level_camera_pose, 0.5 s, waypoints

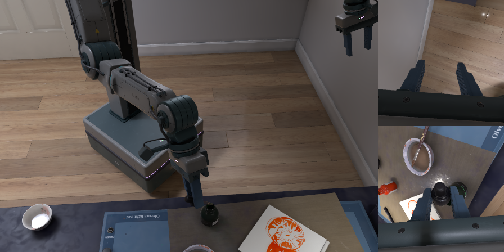R 11 671 418, 18 87 -45, -40 48 78, 28. L 526 581 900, 31 93 -18, -94 27 -23, 50. Camera 793, 0 72 70, 100 1 0
R503668354518587455460548578028 L632645475531593482406527477050

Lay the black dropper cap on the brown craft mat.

R498674353540587473524519595019
